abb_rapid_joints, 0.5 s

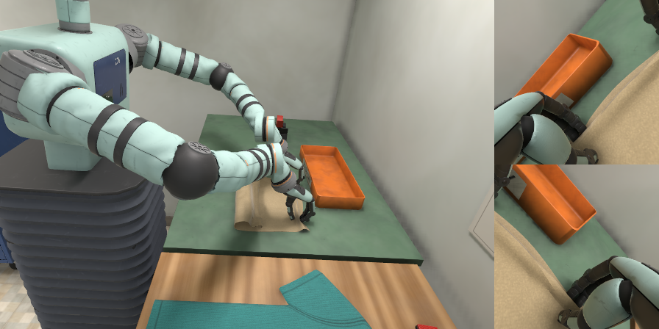R joints 72 35 -81 81 58 -71 97, 581 -84 832, -1 0 -100, 100 0 -1, 13, tips 12 27 105, 18 54 105, 3 53 105. L joints 71 34 -80 81 57 -71 98, 580 80 833, -1 0 -100, -100 0 1, 20, tips 13 -22 105, 18 -56 106, 4 -54 105. Torso joints 269. Base. Camera 416 -750 1357, 2 87 -49, 100 1 6
T_ROB_R: MoveAbsJ [71.6,34.6,-80.7,80.9,57.5,-70.8,97.3], vmax, fine, tool0;
T_ROB_R: g_MoveTo 13.3;
T_ROB_R: Set_thumb [12.4,27.4,104.5];
T_ROB_R: Set_index [17.6,53.9,105.2];
T_ROB_R: Set_middle [3.3,52.7,104.9];
T_ROB_L: MoveAbsJ [71.3,34.5,-80.4,81.2,56.7,-70.6,97.7], vmax, fine, tool0;
T_ROB_L: g_MoveTo 20.2;
T_ROB_L: Set_thumb [12.9,-22.5,104.7];
T_ROB_L: Set_index [17.9,-56.3,105.7];
T_ROB_L: Set_middle [3.7,-54.1,105.0];
Set_torso [268.5];
Set_base [0.0,0.0,0.0];

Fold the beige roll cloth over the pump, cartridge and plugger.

T_ROB_R: MoveAbsJ [71.1,35.0,-80.8,82.4,57.5,-71.7,98.3], vmax, fine, tool0;
T_ROB_R: g_MoveTo 0.0;
T_ROB_R: Set_thumb [12.5,35.8,104.3];
T_ROB_R: Set_index [17.6,45.6,105.0];
T_ROB_R: Set_middle [3.3,44.8,104.8];
T_ROB_L: MoveAbsJ [71.0,34.8,-80.4,82.4,56.8,-71.4,98.4], vmax, fine, tool0;
T_ROB_L: g_MoveTo 0.8;
T_ROB_L: Set_thumb [12.8,-32.0,104.7];
T_ROB_L: Set_index [17.7,-44.5,105.6];
T_ROB_L: Set_middle [3.7,-44.4,105.1];
